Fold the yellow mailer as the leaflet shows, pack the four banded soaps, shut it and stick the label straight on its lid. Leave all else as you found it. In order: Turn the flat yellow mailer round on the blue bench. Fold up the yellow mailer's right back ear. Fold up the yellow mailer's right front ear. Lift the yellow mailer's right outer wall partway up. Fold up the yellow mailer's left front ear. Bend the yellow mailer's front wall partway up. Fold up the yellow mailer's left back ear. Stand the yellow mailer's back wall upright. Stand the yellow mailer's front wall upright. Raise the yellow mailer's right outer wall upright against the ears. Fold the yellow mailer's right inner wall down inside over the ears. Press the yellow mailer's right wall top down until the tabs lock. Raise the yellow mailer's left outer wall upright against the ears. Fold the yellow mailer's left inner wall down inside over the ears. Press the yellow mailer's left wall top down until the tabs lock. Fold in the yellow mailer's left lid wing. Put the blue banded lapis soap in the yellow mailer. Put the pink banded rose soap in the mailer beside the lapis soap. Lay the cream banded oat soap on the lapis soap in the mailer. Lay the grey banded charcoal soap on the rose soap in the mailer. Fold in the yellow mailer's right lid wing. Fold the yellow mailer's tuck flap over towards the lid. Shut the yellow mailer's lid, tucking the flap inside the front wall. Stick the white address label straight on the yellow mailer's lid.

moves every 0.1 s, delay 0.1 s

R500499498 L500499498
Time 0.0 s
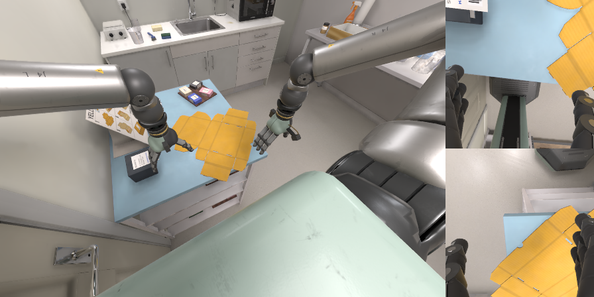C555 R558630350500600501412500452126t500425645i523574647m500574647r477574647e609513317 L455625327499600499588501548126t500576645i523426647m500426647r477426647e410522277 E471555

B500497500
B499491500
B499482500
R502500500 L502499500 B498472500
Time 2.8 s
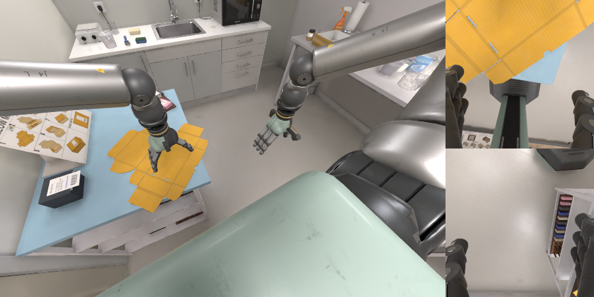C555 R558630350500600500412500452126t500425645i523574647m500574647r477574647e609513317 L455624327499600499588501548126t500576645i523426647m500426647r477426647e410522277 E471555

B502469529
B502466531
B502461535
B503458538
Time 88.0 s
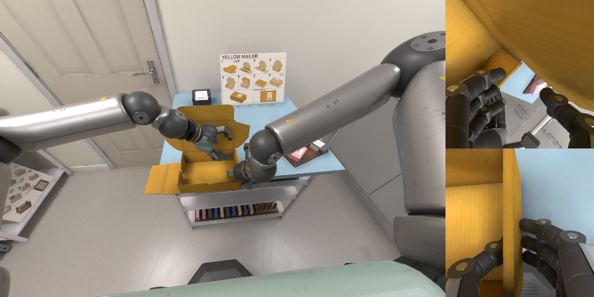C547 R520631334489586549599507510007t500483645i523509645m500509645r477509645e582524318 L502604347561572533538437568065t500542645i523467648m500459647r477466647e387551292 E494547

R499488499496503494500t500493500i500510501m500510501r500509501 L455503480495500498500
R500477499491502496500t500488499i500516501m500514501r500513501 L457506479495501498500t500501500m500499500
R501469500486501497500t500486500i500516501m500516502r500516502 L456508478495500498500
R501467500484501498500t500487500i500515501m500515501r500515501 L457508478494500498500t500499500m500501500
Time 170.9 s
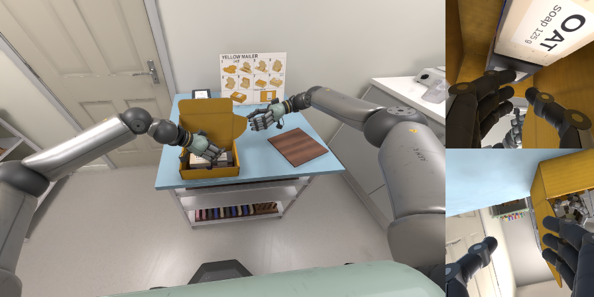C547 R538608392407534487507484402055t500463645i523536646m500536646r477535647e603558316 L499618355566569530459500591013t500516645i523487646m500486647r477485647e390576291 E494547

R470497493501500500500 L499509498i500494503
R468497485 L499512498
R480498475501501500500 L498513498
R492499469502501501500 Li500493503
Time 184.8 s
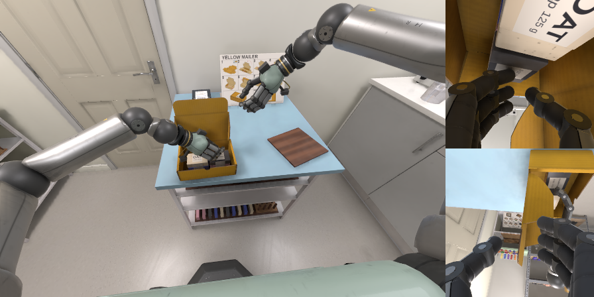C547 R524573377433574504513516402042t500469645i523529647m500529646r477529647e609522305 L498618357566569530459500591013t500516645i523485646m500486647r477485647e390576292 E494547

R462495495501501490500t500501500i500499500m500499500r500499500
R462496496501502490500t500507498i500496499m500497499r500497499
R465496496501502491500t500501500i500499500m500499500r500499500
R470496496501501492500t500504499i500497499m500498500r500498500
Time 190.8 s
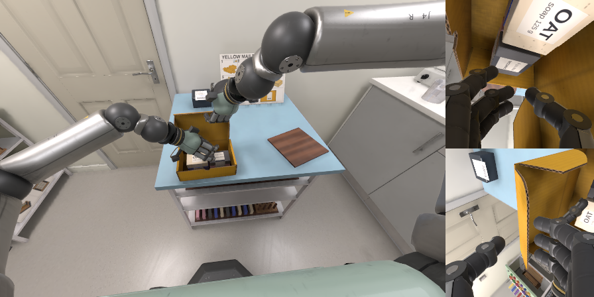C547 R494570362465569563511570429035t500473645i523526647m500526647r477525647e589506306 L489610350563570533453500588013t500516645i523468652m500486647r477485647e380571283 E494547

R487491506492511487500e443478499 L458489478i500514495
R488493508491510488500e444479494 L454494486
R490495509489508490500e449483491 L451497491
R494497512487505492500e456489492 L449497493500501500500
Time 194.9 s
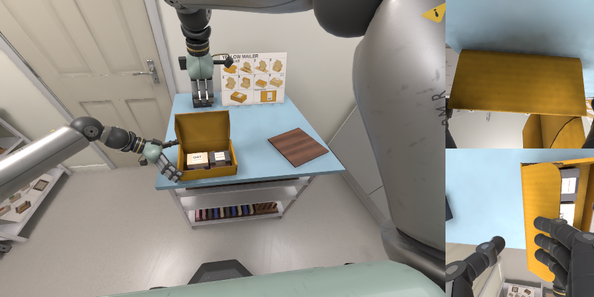C547 R487568374498598521513521403035t500473645i523526647m500526647r477526647e541499302 L462626349578562510487500599126t500592634i523413639m500406634r477413639e374575272 E494547

R501503497 L504501499t500488508i500507504m500510506r500505503
R502504497499500500500 Lt500501499i500505503m500510506r500499499
R502504497 Lt500498501i500501500m500501500r500501500
R502504497499500500500 Lt500493504i500504502m500502501r500504502
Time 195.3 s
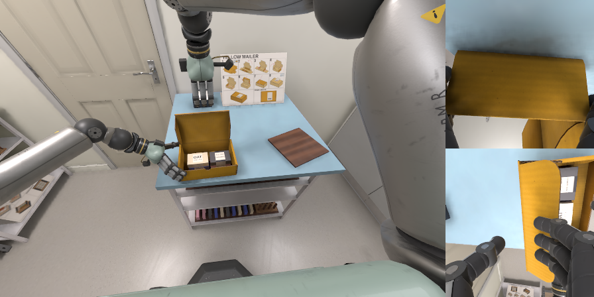C547 R487570374498598519513519403035t500473645i523526647m500526647r477526647e541500303 L462626349578562510487500599126t500590636i523417641m500413638r477415640e374575272 E494547

R502503497 Lt500486507i500505502m500503501r500506503
R502503497499500500500 Lt500491505i500503501m500502501r500503502
R502504496 Lt500493504
R502503497499500501500 Lt500496503i500504502m500502502r500503502
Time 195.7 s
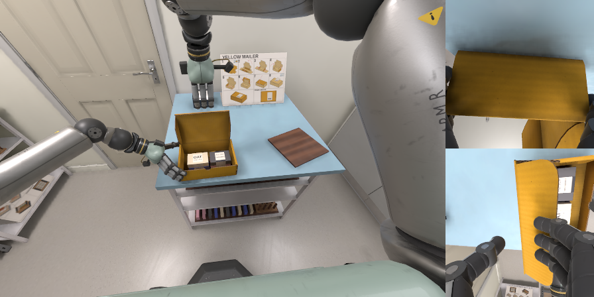C547 R488571373498598518513518402035t500473645i523526647m500526647r477526647e542501304 L462626349578562511486500599126t500586638i523417641m500413638r477416640e374575272 E494547

Lr500504502
Lm500503502
hold
hold
R502503497499500499500
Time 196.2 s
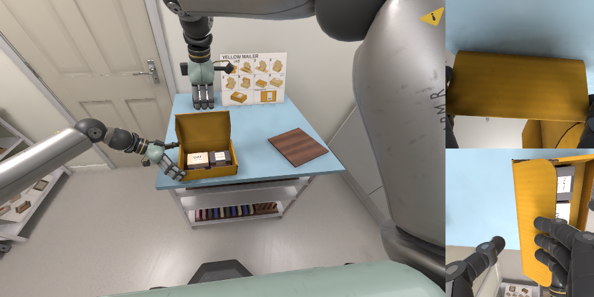C547 R488572373497598517513517402035t500473645i523526647m500526647r477526647e543501304 L462626349578562510487500599126t500588637i523417641m500413638r477416640e374575272 E494547

R502508494497500499500
R503511485497500499500
R505512476498499499500
R507513471
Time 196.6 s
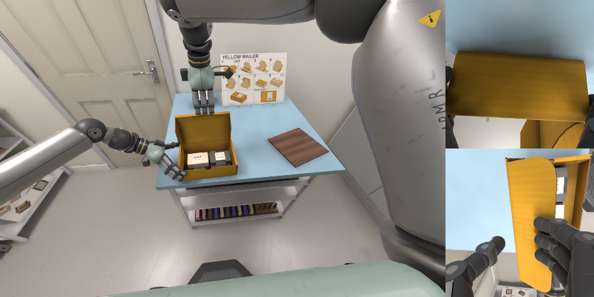C547 R488576367499599513514514402035t500473645i523526647m500526647r477526647e546501305 L462626349578562510487500599126t500588637i523417641m500413638r477416641e374575272 E494547

R507516471
R505520474502500501500
R504524476504500501500m500501500
R504526479505500501500 Lt500493504i500503502m500502501
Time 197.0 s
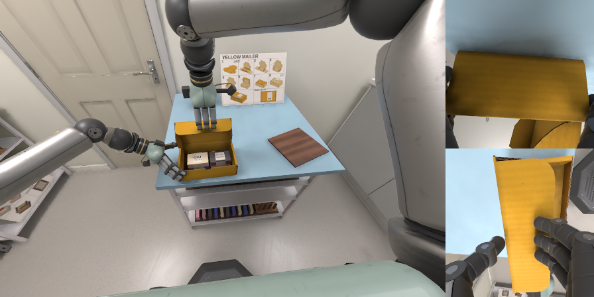C547 R490585356498599517513517402034t500473645i523526647m500525647r477526646e557502308 L462626349578562510487500599126t500588637i523417641m500413638r477416641e374576272 E494547

R504529482506500501500m500501500
R504532485507500501500
R504532486508500501500e504508506
R504531486511500501500
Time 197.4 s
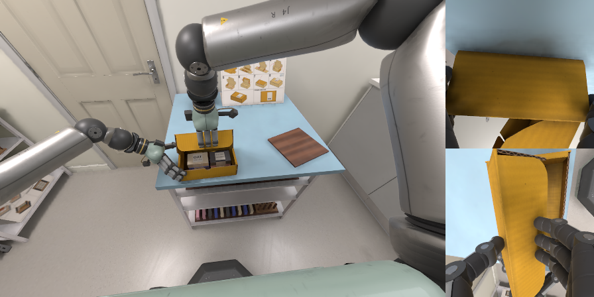C547 R491597349496596527513527405036t500472645i523526646m500526647r477526647e561505310 L462626350578562510487500599126t500587637i523417641m500412638r477416641e374576273 E494547

R504529486515500502500
R504528486517500502500t500500501
R504527486516500502500
R503521487506500501500m500499500
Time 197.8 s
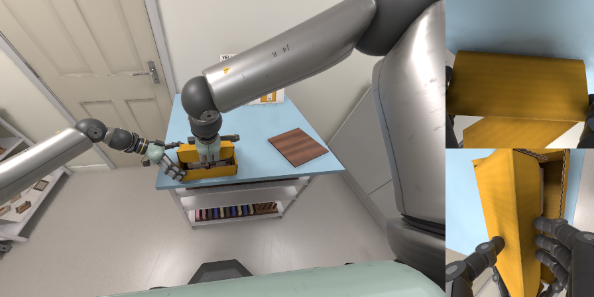C547 R491609343494587548512549413037t500472645i523527647m500527647r477527647e558508312 L462626350578562511487500599126t500587637i523417642m500412638r477416641e374576273 E494547

R503512490493500499500
R503506494490500498500t500503500r500498500
Rt500503499i500499500r500499500
Rt500507498i500497499m500497499r500497499
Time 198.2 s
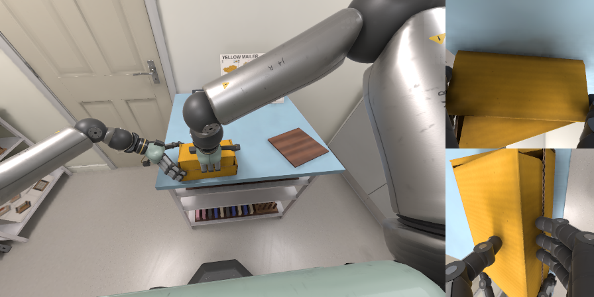C547 R492613340495591541512541410041t500469646i523528647m500527647r477528647e559509313 L462626349578562510487500599126t500587637i523417642m500412638r477416641e374576273 E494547

Rt500509498i500496499m500496499r500496499
R501500499499500500500t500509498
R502501497494501500500
R503503494487501499500
R503504493483500498500
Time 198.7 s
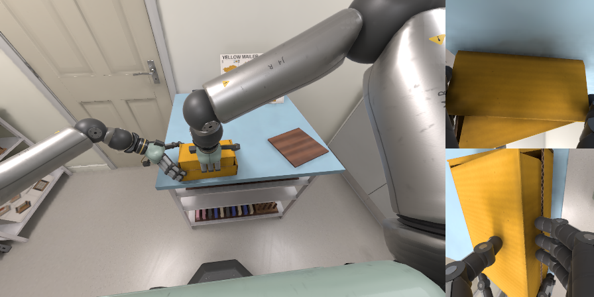C547 R492613339496593535512536407038t500470645i523526646m500526646r477526647e561511314 L462626349578562510487500599126t500587638i523417641m500412638r477416640e374576273 E494547

R502503493482500498500t500502499i500501500m500501500r500501500
R501503495483500498500e497507504
R501504497484500498500
R501503498490500499500t500502500
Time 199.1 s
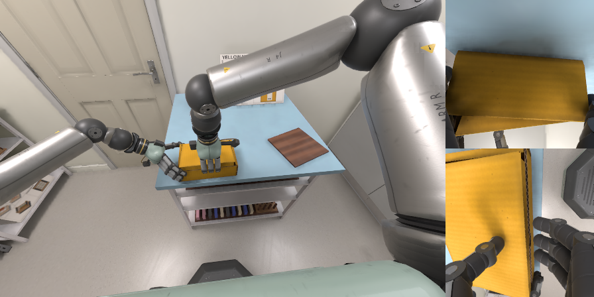C547 R493615337499599510513510401037t500470645i523525646m500525646r477525646e561514316 L462626349578562510487500599126t500587638i523417641m500412638r477416640e374576273 E494547

Lt500495502
Rt500504500
R501499499500500500500t500505500 L501499499
hold
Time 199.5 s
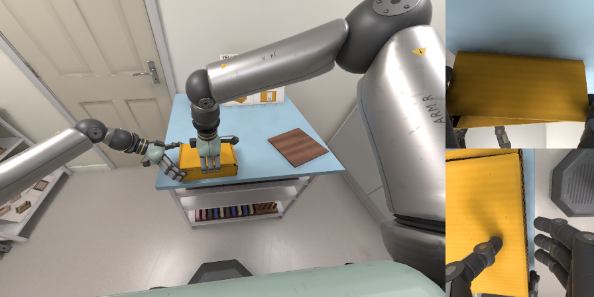C547 R493615336499600505512505401037t500471645i523526646m500526646r477526646e561514316 L462626349578562510487500599126t500586638i523417642m500412638r477416640e374576272 E494547

Rt500505499 Li500504502r500505503
Rt500504499
Lt500495503i500505502m500503502r500506503
Rt500502500
R501502499499500500500 Lt500493504i500505502m500504502r500507503
R501504499497500500500
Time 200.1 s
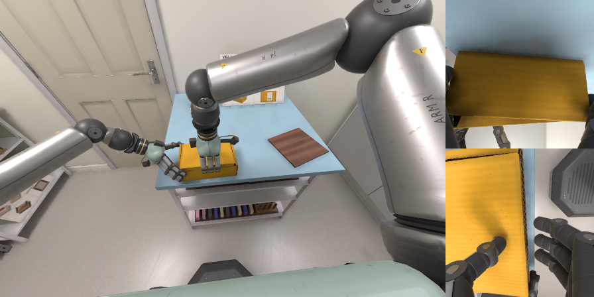C547 R493615337499600505512505401033t500474644i523526646m500526646r477526646e561514316 L462626349578562510487500599126t500586638i523418642m500413638r477416641e374576272 E494547

R501507499493499499500 Lt500491505i500505502m500504502r500507503
R501510499491499499500t500500501
R501508498494500499500
hold
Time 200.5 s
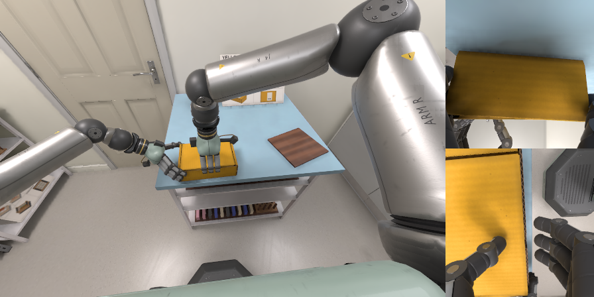C547 R493617337500600496513496401034t500474645i523526646m500526646r477526646e559517317 L462626349578562510487500599126t500585638i523418642m500414639r477416640e374576272 E494547

R501501498499500500500
Rt500501500 Li500506503r500509504
hold
Rt500500499
R501500498 Lt500494503i500505502m500502501r500507503
R501486500 Lt500498501i500502500m500501500r500502501
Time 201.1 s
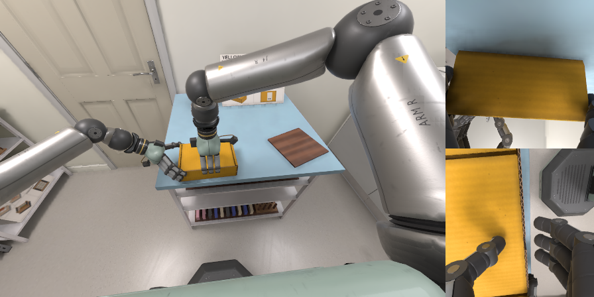C547 R493617336500600495513495401035t500473645i523526646m500526646r477526646e559517317 L462626349578562510487500599126t500585638i523418642m500414639r477417641e374576272 E494547

R501470503501500500500t500502500i500499500m500499500r500499500 Lt500501500i500499500m500499500r500499500
R501469513506500501500t500501500i500501500m500501500r500501500 Lt500501500i500499500m500499500
R502481524510500501500t500507499i500497500m500497500r500497500 L500498499t500501499i500499499m500499499r500499499
R502491534514500502500t500501500i500500501m500500501r500499500 L491492498t500500499i500499499m500500499
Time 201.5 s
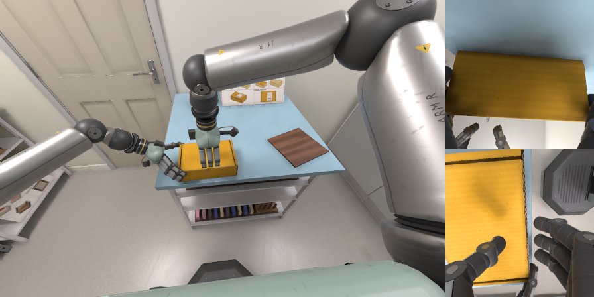C547 R493607341500600501513501401034t500474645i523526646m500525646r477526646e560511314 L462626349578562510487500599126t500588637i523416641m500412638r477415640e374576272 E494547

R501497541517500502500r500500501 L481483497t500502499i500503502m500501500r500502501
R501500543518500502500t500510497i500495499m500495499r500495499e497500500 L476478494500500503500t500505498i500504503m500498499r500504503
R501500543518500503500t500500501i500498500m500498500r500499500e498500500 L476476491500500507500t500505497i500505503m500497499r500503503
R501500544518500503500t500503499i500497499m500497499r500498499 L478476489499501512500i500506504r500504503
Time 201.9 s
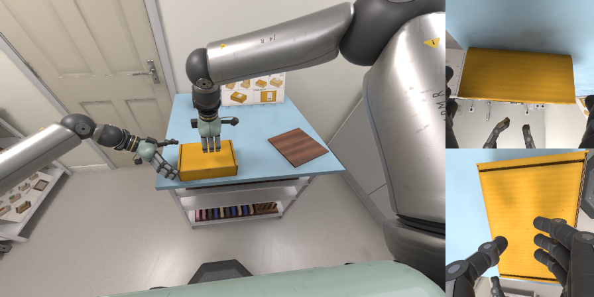C547 R493606359497597525512525404026t500479644i523523646m500523646r477523646e560510314 L454619348576564511487500599126t500590636i523419643m500412637r477417641e370570268 E494547

R502501545519500503500t500496501i500500501m500500501r500500501 L480475488498501516500i500506503r500505503
R502502545519500503500t500497501 L481476488497500518500i500505503r500507504e501470506
R501501544519500503500 L482476487497500518500i500507502e501465508
R501501543519500502500 L482476486497501518500r500506503e503462508
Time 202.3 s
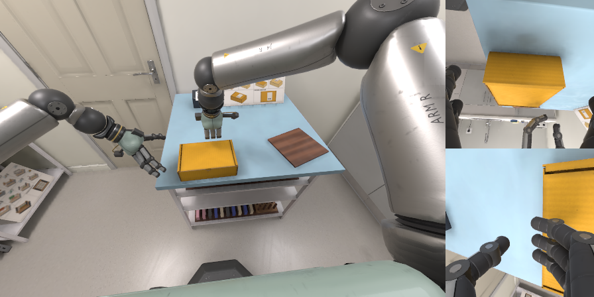C547 R493606377494588547511547413027t500478644i523523647m500522647r477523647e560513315 L445611343562578509487499599126t500592634i523424646m500409636r477421644e369561269 E494547

R501501543519500502500i500500499m500500499 L482477487497501517500t500501499i500505500r500506501e505464508
R500501544519500503500e497521510 L489484492498500511500i500505500r500506501e505477506
R500502544518499503500e502529513 Li500504500r500505500
R501503545518500503500e505534513 L501499499500500501500t500501499i500505500r500505500
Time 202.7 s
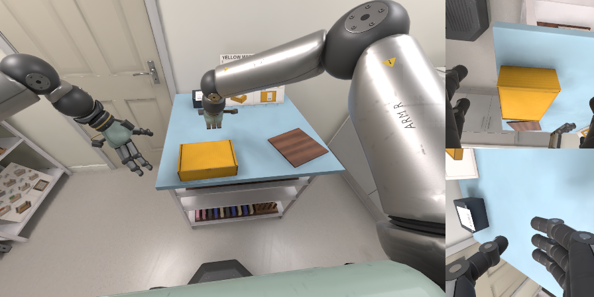C547 R493607400491569572509572431028t500476645i523522646m500522646r477522647e558522320 L437602339542590506487500599126t500593633i523432647m500409636r477430647e370547271 E494547

R502502543518500503500e501531511 Lt500502499i500504500r500504500
R501501526512500502500e499520506 Li500504500r500504500
R501499507 Li500504500r500504500
L501499498i500504500r500504500
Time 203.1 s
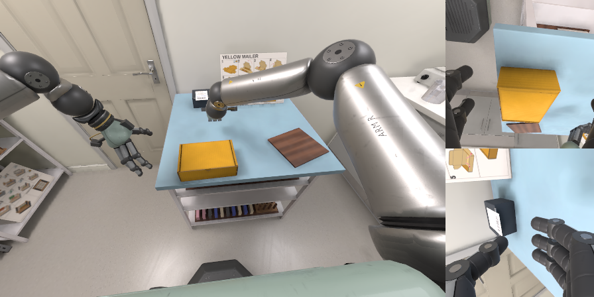C547 R493607415490554584506584447028t500476645i523522646m500522646r477522647e559530322 L437602338542591506487500599126t500594632i523437647m500409636r477435647e370547270 E494547

R501499498 Li500504500r500504500
Li500504500r500504500
Li500504500r500504500
R500500500 Li500504500r500504500
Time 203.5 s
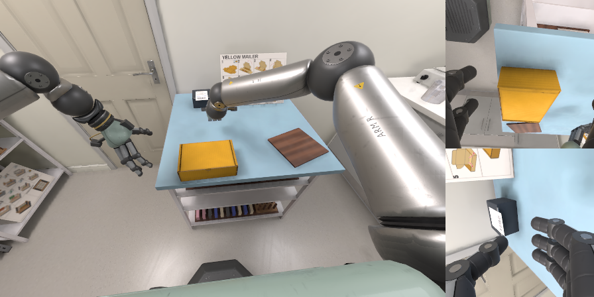C547 R493607415490553584506585447028t500476645i523522646m500522646r477522647e559530322 L437602338542590506487500599126t500595632i523442647m500409636r477440647e370547271 E494547

L502500499i500504500r500504500
R500499499 Li500504500r500504500
Li500504500r500504500
Li500504500r500504500
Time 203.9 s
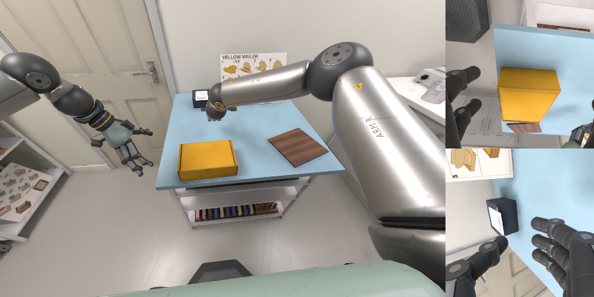C547 R493607415490553584506585447028t500476645i523522646m500522646r477522647e558530322 L437602338542590506487500599126t500595632i523447647m500409636r477446647e370547271 E494547

Li500505500r500504500
Li500505500r500504500 B501501500
Li500505500r500504500 B508504500
Li500505500r500504500 B520509500
Li500505500r500504500 B531515500
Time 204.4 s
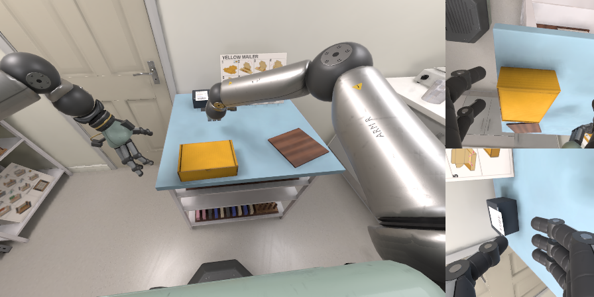C547 R492606416489553584506585447028t500476645i523522646m500522646r477522647e557530325 L437602339542591506487499599126t500595632i523453647m500409636r477450647e369547274 E494547

Li500505500r500504500 B539519499
Li500505500r500505500 B544521499
Li500505500r500505500 B543520500
R503496496501500500500 Li500505500r500505500 B539519500
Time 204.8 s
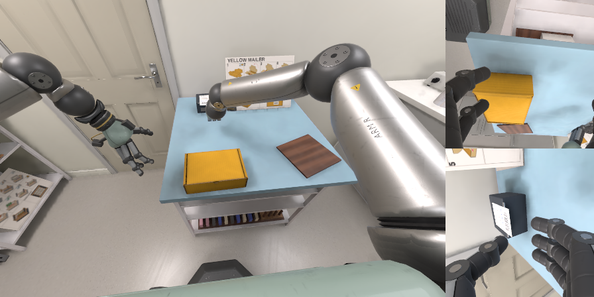C547 R493608415490554584506584447028t500476645i523522646m500522646r477522647e557530324 L437603339542590506487500599126t500595632i523458647m500409636r477455647e370547272 E494547

R503496496 Li500505500r500505500 B530515500
Li500505500r500505500 B520510500
Li500505500r500505500
Li500505500r500505500
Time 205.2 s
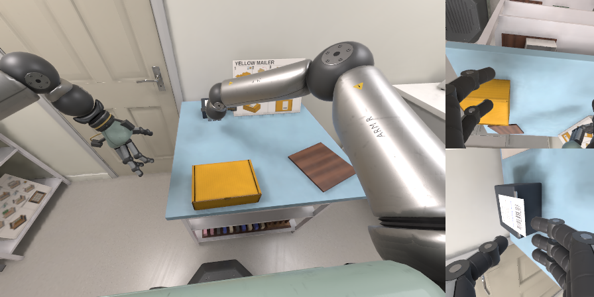C548 R493607414490553584507585447028t500476645i523522646m500522646r477522647e560530321 L438602338542590506487500599126t500595632i523464647m500409636r477460647e371547269 E494547

Li500505500r500505500
Li500505500r500505500
Li500505500r500505500
Li500505500r500505500
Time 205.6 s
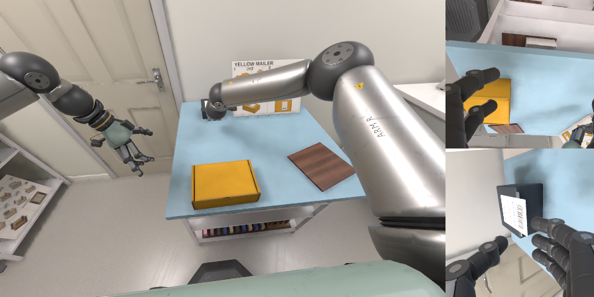C547 R493607415490553584506585448028t500476645i523522646m500522646r477522647e558530323 L437602338542591506487499599126t500595632i523468647m500409636r477465647e370547271 E494547

Li500505500r500505500
Li500505500r500505500
Li500505500r500506500
Li500505500r500506500
